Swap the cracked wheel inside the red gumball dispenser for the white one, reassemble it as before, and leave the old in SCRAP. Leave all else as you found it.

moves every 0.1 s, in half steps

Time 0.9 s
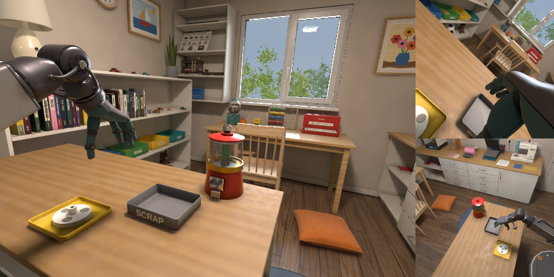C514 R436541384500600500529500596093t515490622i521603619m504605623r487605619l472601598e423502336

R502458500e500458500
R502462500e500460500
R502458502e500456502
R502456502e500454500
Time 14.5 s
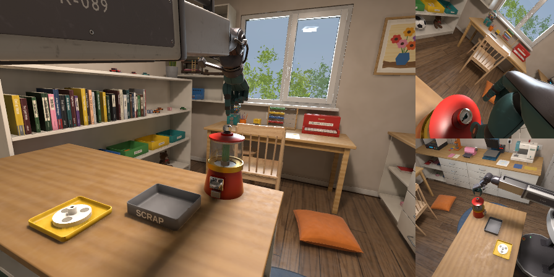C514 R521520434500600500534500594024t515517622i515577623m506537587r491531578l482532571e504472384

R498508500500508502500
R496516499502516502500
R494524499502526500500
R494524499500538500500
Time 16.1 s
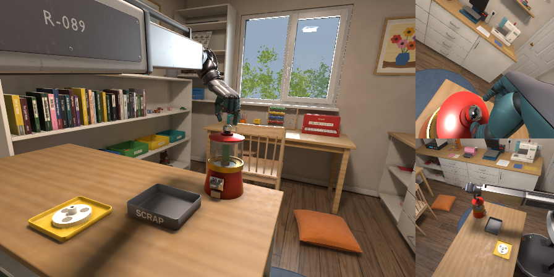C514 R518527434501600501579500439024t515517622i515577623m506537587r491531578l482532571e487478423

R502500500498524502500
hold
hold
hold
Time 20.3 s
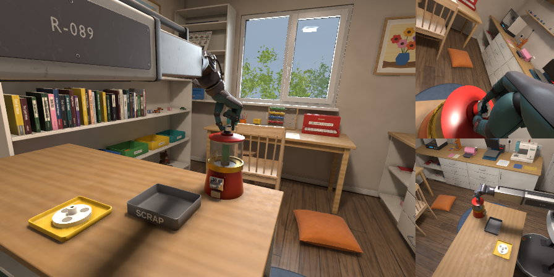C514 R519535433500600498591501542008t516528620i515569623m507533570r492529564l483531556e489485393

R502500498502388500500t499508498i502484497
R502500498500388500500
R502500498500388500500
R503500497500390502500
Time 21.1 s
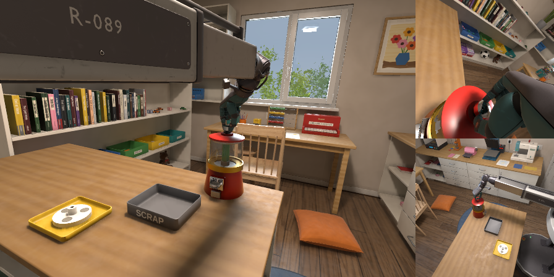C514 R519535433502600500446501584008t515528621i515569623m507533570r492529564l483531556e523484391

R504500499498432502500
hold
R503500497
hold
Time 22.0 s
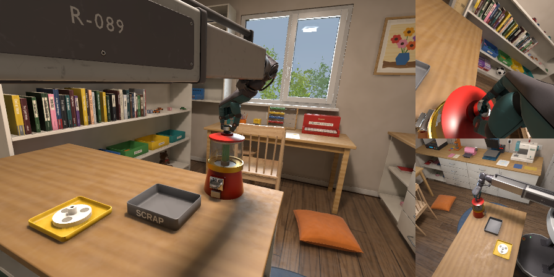C514 R519535433500600500434500575010t515527621i516572623m507533570r492529564l483531556e527484394

R500500498500606500500i499500500r499500500
R500500498502610500500t500497500i499502500r500501500
R500500500502610500500i499502499r501500500
R498498500502610500500i500501499
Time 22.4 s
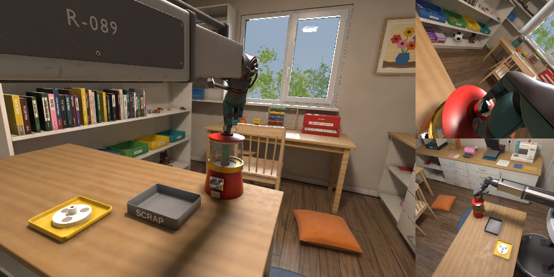C514 R519535433499600499505501600014t515524621i515574623m507533570r492529564l483531557e510485383

R498498502502610500500r500500499
R498498502502610500500t500499500m500500503r499500502l500500502
R498498502502610498500
R499498504500612498500t500498501i500500501m500500506r499501505l500500506
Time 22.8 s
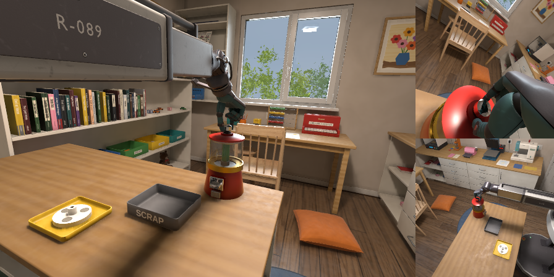C514 R518535433498600500568501573015t515523621i515574622m507533572r492529565l483531557e492485388

R501500504500610498500i500500501m500500506r499501505l500501505
R501500504500612498500t500498500m500500507r500501505l500501508
R503498503498612498500t500499500i500501500m500503509r500502504l500501505
R503498503498612500500t500502500i500493499m499504509r500501507l500501508
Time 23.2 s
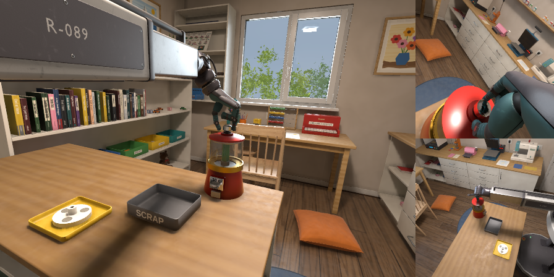C514 R518535434499600501600501493017t515521621i515574623m507533581r492531573l482532565e484484407

R503500503498612500500t500504500i500491499
R502500502498604500500
R500500502498564500500t500504500i500501500
R500498502498524500500i500501500
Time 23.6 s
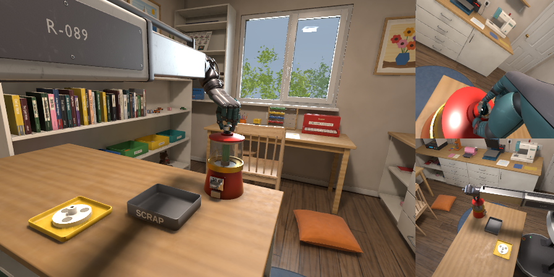C514 R519535434500600501574501433013t515525622i515570623m506536587r492531579l482532570e489484425

R498498500498502500500t500503500
Rt500503500
R500500500498498500500t500501500i500498500
R502500500500490500500t501506498i501491499m500499498r500500497l501500498
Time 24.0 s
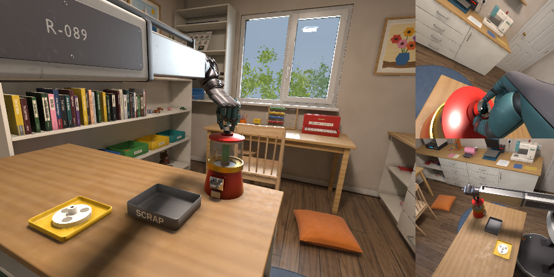C514 R518535434500600501573500432012t515527622i515572623m506537587r492531579l482532570e489484426

R502500498500454500500t501512497i501485498m501498496r500499496l501499496
R500500498500414500500t501513496i502484497m501498496r500499496l502499496
R500500498500396500500t501514496i502484497m500498496r500499496l502499496
R500500498500390500500t500514496m500498496r500499496l502499496
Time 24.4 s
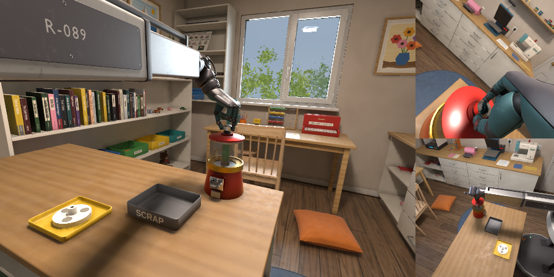C514 R518535434500600500595500467008t516529621i515570623m507535583r492530575l483531566e484484413

R500500498500390498500m500498496r500499496l501499496
R502500498502390498500m500499496r500499496l501499496
R502500498502390500500m500499496r500499496l500500497
R502500498502390500500m500499496r500499496l500500497
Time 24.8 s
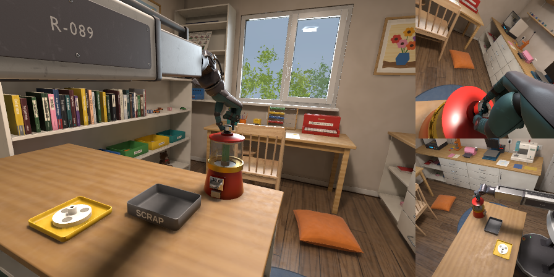C514 R518535434500600499585501553007t516529621i515570623m507533578r492529570l484530561e489484392

R503500497502390500500i503483497m500499496r500499496
R503500497500390502500t500513496m500499496r500499496l500501498
R504500499500390502500
R504500499500390502500m500500497r500500497l500501499
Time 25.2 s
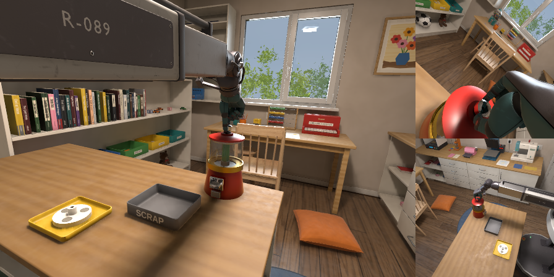C514 R518535433500600499521501598006t515529621i515571623m507532573r492528566l483531558e505484384

R504500499502390502500
R504500501500388502500
R504500501500388502500m500501498r500501498
R504500501498398502500t500510497i501487498m500500499
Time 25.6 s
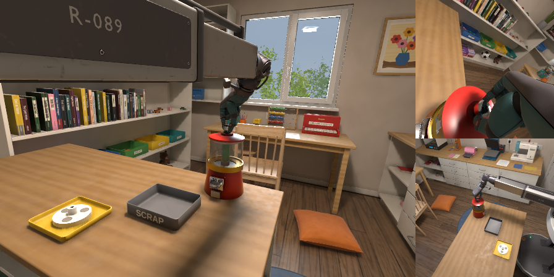C514 R519535433501600500454501589007t515529622i516570623m507532571r492528565l483531557e524484391

R502500502498436502500t500504499i500496500r500500499
R502500500498486502500t500500499i500501500m500500501r500499501
R500500500500542502500t499500500m500500501
R500502500500586502500t499500500i500501500
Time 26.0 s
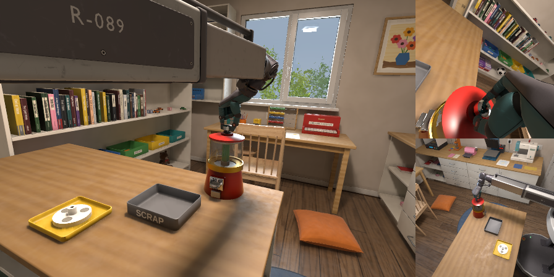C514 R519535433500600500433500575009t515528621i515572623m507532571r492528566l483531557e527484394

R498500498500606500500t500499500i500501500
R498500498500610500500t500497500i500503500
R500498500502610500500t500493500i500505500m500500504r500500503l500500503
R498498502502610500500i500504499m500500507r499501506l500500504
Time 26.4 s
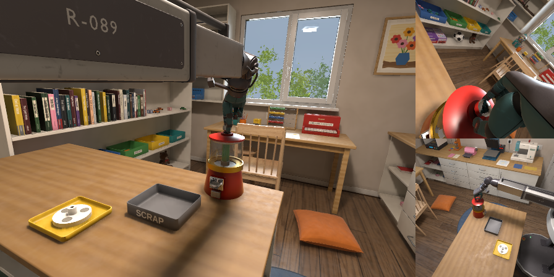C514 R519535433499600499495501600012t515526622i515574623m507532571r492528566l483531557e510484383

R498498502502610500500i500501499m500502510l499500509
R498500502502612498500i500498500m500502507r499502507l499501507
R499498504500610498500m499503508r500503506
R501498504500610498500m499501503r500502505l500502504
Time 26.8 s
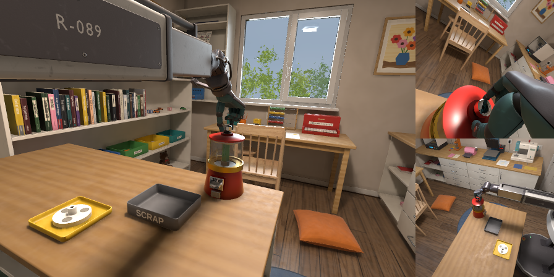C514 R518535433498600500575501566019t514521622i515576623m507534582r492530575l482532566e492484389

R503498503500610498500m500501503l500501505
R503500503500612498500m500501502
R501500504500612498500
R503500503498612498500t501501500i500493499m500501502
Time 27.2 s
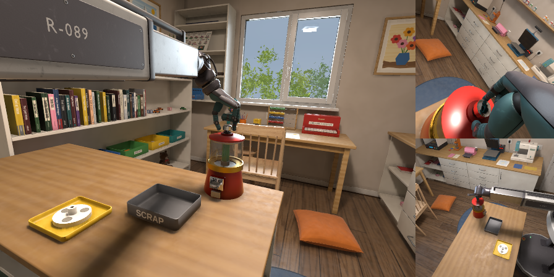C514 R518535434499600501600501493019t514520622i515575623m506535586r492531578l482532570e484484407

R503500503498612500500t501504500i500490499m500501501
R503498503498602500500i500493499
R502498502498566500500t500504500i500501500
Rt500504500i500502500
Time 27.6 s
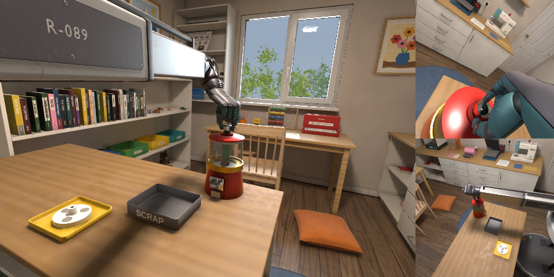C514 R519535434501600501574500432014t515524622i515571623m506536587r492531578l482532570e489484425

R500500500498506500500i500502500
Rt500504500
Rt499500500
Rt500505499i500494500m500499498r500500498l501500499
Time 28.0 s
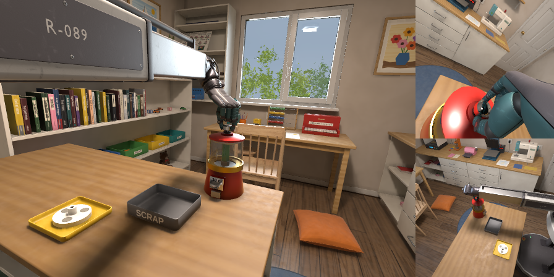C514 R518535434501600501572500430012t515527622i515573623m506536587r492531578l482532570e489484426

R502498500498496502500t501511497i501488499m500498496r500499496l501499496
R502498500498486502500t502514496i502485498m500498496
R500500500498450500500t501513496m500498496r500499496l501499496
R500500498500414500500t501516495i502484497m500498496r500499496l502500496
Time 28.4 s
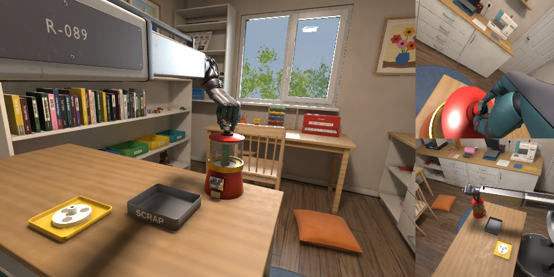C514 R519535434499600499582500443008t515529622i515570623m506534583r492530575l483531566e487484423

R500498498500394500500m500498496r500499496
R500498498500390500500m500499496r500499496l501500496
R502500498502390498500m500499496r500499496l500499496
R502500498502390500500m500499496r500499496l500499496
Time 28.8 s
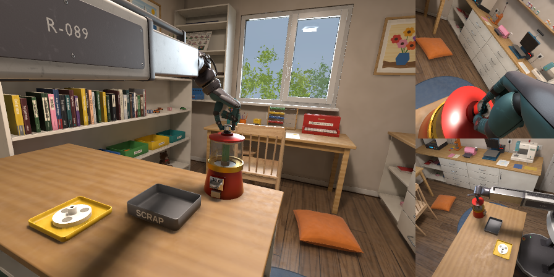C514 R518535434499600498600501507007t516529622i515570623m507533579r492529571l484531562e485484402

R502500498502390500500m500499496r500499496l500500497
R502500498502390500500m500499496r500499496l500500498
R502500498502392500500
R503500497500390502500t500514496m500500497r500500497
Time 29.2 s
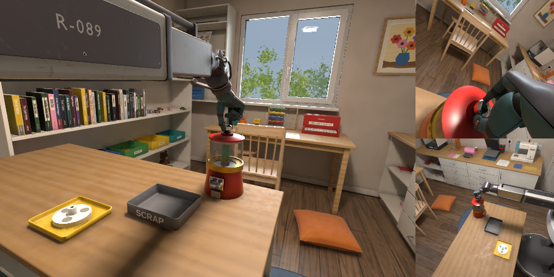C514 R518535433501600499557501582006t516530621i515571623m507532573r492528566l483531557e496484386

R504500499500390502500
R504500499500390502500
R504500499500390502500i502482497m500501498r500501498
R504500501500388502500
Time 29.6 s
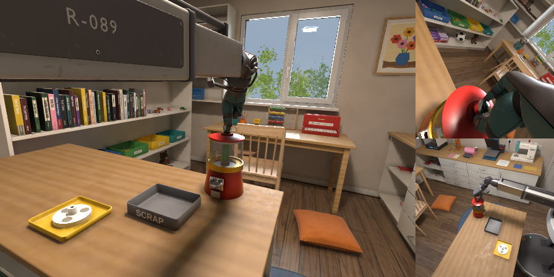C514 R519534433502600499481501598006t515530622i515571623m507532571r492528565l483531557e514484385

R504500501500390502500
R504500501498398502500t500511497i502487498
R502500502498436502500t500504499i501496500r500500499
R502500500498486502500t500500499i500501500m500500501r500499500
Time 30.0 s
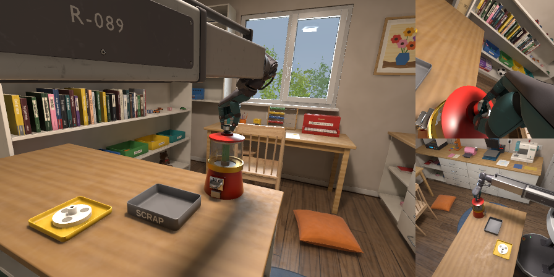C514 R519534433502600501427501568007t515529622i515570623m507533570r492528565l483531557e528484396

R500500498498544502500t499500500
R500500500500586502500t500499500i500501500
R498500500500604502500i500501500
R498500500502610500500t501497500i500503500r500501500
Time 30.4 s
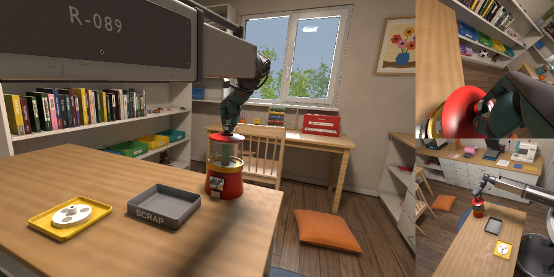C514 R519535433500600499466501594010t515527622i515573623m507533571r492528565l483531557e519484387

R500500500502610500500t500493500i500506500m500500504r500500503l500500502
R498498500502610500500t500493500i500504500m500501506r499502506l500500505
R498498502502612500500i500501500m500502510r499502506l499501510
R499498504502610498500i500498500m500501506r499501505
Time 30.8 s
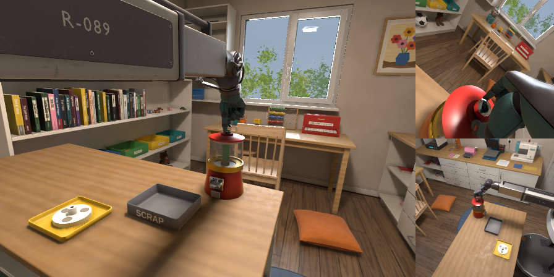C514 R519535433500600499534501594019t515521622i515578623m507533575r492529569l483531560e500484384

R499498504500610498500m500501503r500500505l500500503
R499498504500612498500m500501503r500501503l500501502
R501498504500612498500r500501503l500501502
R503500503500614498500m499501503r500502503l500501505
